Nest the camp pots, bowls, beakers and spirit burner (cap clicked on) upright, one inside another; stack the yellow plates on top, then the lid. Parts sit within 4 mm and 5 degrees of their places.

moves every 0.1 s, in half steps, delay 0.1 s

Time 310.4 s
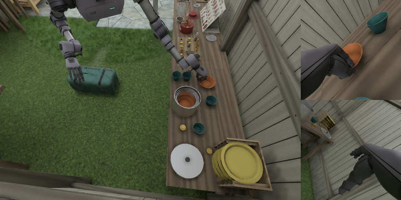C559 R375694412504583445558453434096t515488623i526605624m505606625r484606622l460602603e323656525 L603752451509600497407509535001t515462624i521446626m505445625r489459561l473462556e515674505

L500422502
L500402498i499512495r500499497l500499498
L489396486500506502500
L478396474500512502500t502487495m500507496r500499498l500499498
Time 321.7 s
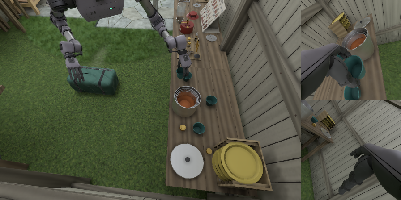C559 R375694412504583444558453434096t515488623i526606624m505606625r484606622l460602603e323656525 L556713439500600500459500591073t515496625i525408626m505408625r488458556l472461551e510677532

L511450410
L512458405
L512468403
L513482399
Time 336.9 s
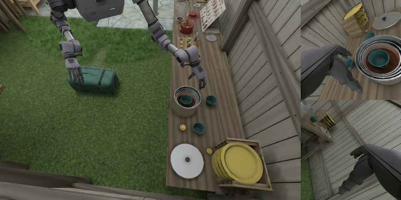C559 R374694408502583445557453432096t515488623i526605624m505606625r484606622l460602603e325656523 L576712407503600500439502579096t515511623i526396625m505396625r489460566l473462560e512674490

B552495466
B558494461
B562494458
B563494457
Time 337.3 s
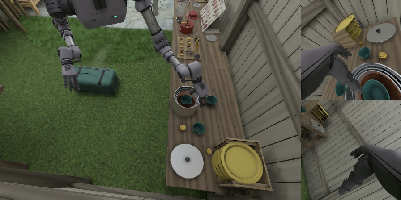C559 R371694390496583444549453426096t515488623i526605624m505606625r484606622l460602603e335656510 L571711367503600500448502585096t515511623i526396625m505396625r489460566l473462560e517674457

B559494460
B552494464
B542496471
B530497480
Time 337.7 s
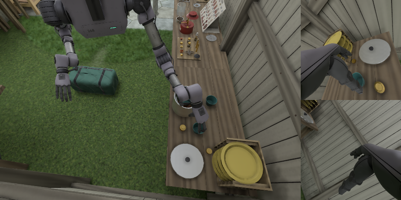C559 R365694374490583445541453422096t515488623i526605624m505606625r484606622l460602603e342656497 L561711329503600499457502590096t515511623i526396625m505396625r489460566l473462560e517674425

B515499490
hold
hold
hold
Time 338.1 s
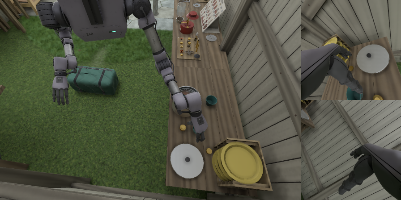C559 R364694372489583446539453421096t515488623i526605624m505606625r484606622l460602603e343656494 L560711323503600500459501591096t515511623i526396625m505396625r489460566l473462560e517674420

hold
hold
hold
L509514506500496500500
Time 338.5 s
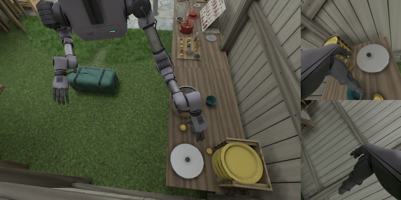C559 R364694371489583445539453421096t515488623i526606624m505606625r484606622l460602603e343656495 L560711323503600499459502591096t515511623i526396625m505396625r489460566l473462560e517674420

L519530514500492500500
L533548530500486502500
L545558537500484502500
L550564544500482502500
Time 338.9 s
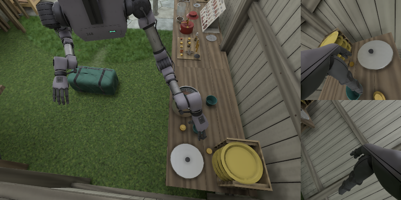C559 R364694371489583445539453421096t515488623i526605624m505606625r484606622l460602603e343656495 L566720328501600500451501587096t515511623i526396625m505396625r489460566l473462560e519675423

L550564544500482502500
L550562544500482500500
L546556541500482500500
L533542530500486500500
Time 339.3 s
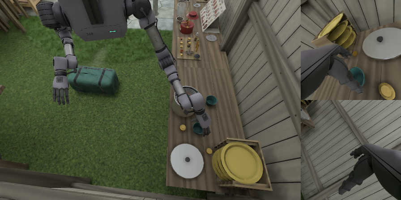C559 R364694371489583445539453421096t515488623i526605624m505606625r484606622l460602603e343656495 L576733338500600500440500580096t515511623i526396625m505396625r489460566l473462560e522675428

L521528520500492500500
L510516510500496500500
L505508505
L502502502
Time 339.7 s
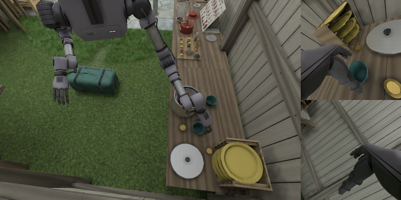C559 R364694371489583445539453421096t515488623i526606624m505606625r484606622l460602603e343656495 L580737341500600500437500577096t515511623i526396625m505396625r489460566l473462560e523675428

hold
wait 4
L498500500
hold
hold
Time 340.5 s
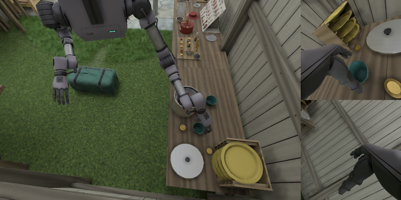C559 R364694371489583445539453421096t515488623i526605624m505606625r484606622l460602603e343656495 L579737341500600500437500577096t515511623i526396625m505396625r489460566l473462560e523675429

hold
L500514502
L500530502498500500500
L500538500
L500534500
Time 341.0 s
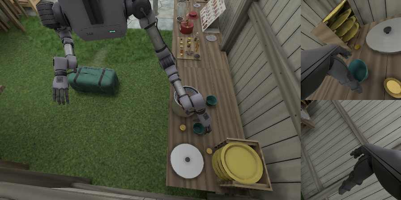C559 R364694371489583445539453421096t515488623i526606624m505606625r484606622l460602603e343656495 L579742341500600500437500577096t515511623i526396625m505396625r489460566l473462560e522675427

L502530500
L500526500
L500516500
hold
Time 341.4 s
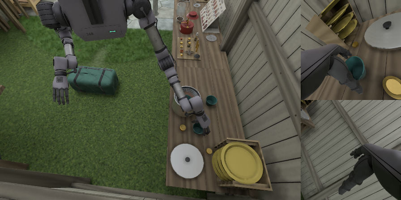C559 R364694371489583445539453421096t515488623i526606624m505606625r484606622l460602603e343656495 L580748341500600499437500577096t515511623i526396625m505396625r489460566l473462560e521674424

L500500500
Lt500496501i500503501m500502500
Lt500492501i499506501m500505500
Lt500490501i499509500m500508500
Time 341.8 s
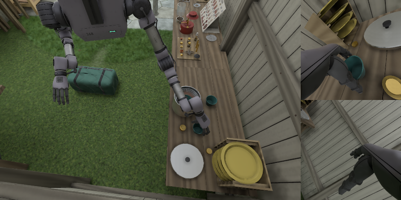C559 R364694371489583445539453421096t515488623i526605624m505606625r484606622l460602603e343656495 L580748341500600499437500577093t515507624i525400626m505398625r489460566l473462560e521674424

Lt500490500i499510500m500510500
Lt500490500i499509499m500511500
Lt500503500i500499500m500511500
Lt500497500i500501500m500499500
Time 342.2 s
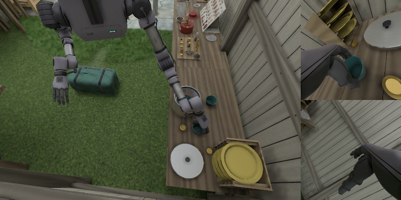C559 R364694371489583445539453421096t515488623i526605624m505606625r484606622l460602603e343656495 L580748341500600499437500577077t515501624i525408625m505409625r489460566l473462560e521674424

Lt501489501i500503501m500501500r500499498l500500498
Lt501481501i500507501m500502500r500500497
Lt501485501m500506500r500500497l500500497
Li499509500m500507499r500500497
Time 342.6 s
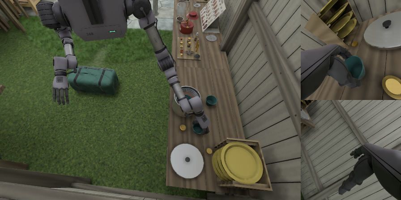C559 R364694371489583445539453421096t515488623i526606624m505606625r484606622l460602603e343656495 L580748341500600499437500577074t515496625i525407626m505407625r489460563l473462557e521674424

Lm500508499r500500497l500500498
L500496500r500500497l500500498
L500476500m500506500r500499497l500500498
L500450502500498500500
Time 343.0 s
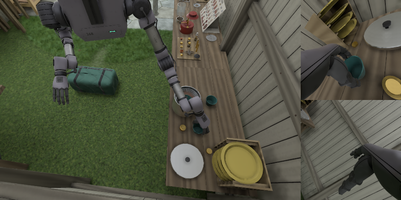C559 R364694371489583445539453421096t515488623i526606624m505606625r484606622l460602603e343656495 L579746341500600499437500577074t515497625i525408625m505408625r489460559l473462555e521675425

L501420506500496500500r500499498l500499498
L499402513500494502500
L492396522500490502500t500487500r500499498l500499498
L489394533500486500500
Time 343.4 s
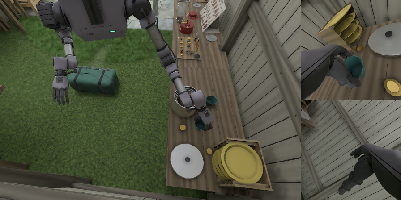C559 R364694371489583445539453421096t515488623i526605624m505606625r484606622l460602603e343656494 L579727343500600499433501574074t515497625i525408625m505408625r488458557l473461553e526675435

L485400546502482500500
L481406555502476502500t501487500r500499499l500499499
L477420566500470502500
L474436577500466502500
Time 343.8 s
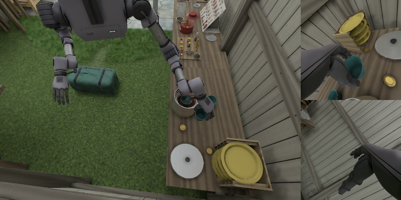C559 R364694371489583445539453421096t515488623i526606624m505606625r484606622l460602603e343656494 L575707355500600499421501562073t514497625i525408625m505408625r488457555l472460551e532673449

L471462584502464502500
L470482588502462502500
L470502588502460500500
L470516590502460500500
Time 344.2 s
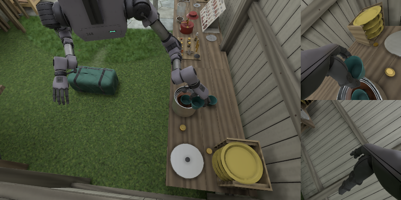C559 R364694371489583445539453421096t515488623i526606624m505606625r484606622l460602603e343656494 L568702373500600499408501538073t514497625i525408625m505408625r488457555l472460551e535671463

L471524584502462502500
L472524582500464502500
L480518561500472500500
L487514544502480500500
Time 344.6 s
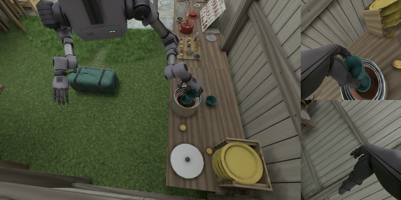C559 R364694371489583446539453421096t515488623i526605624m505606625r484606622l460602603e343656494 L563706389500600499401501515073t514497625i525408625m505408625r488457555l472460551e531670474

L492508522502490502500
L496504509
L501502504
hold
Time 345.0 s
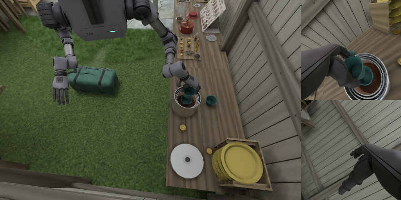C559 R364694371489583445539453421096t515488623i526605624m505606625r484606622l460602603e343656495 L562708392500600500401500510073t514497625i525408625m505408625r488457555l472460551e530670476

hold
Lt502487501
L500502500500498500500
L500522500499498496500
L498546498
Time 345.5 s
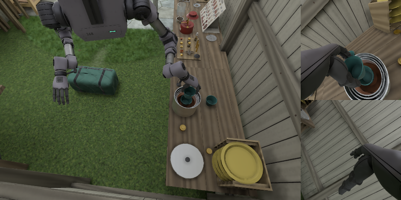C559 R364694371489583445539453421096t515488623i526606624m505606625r484606622l460602603e343656495 L562708392500600500400500510074t515497625i525408625m505408625r488457555l472460551e528672476

L496572499501500496500
L500582500
L500578500
L500562500498500500500
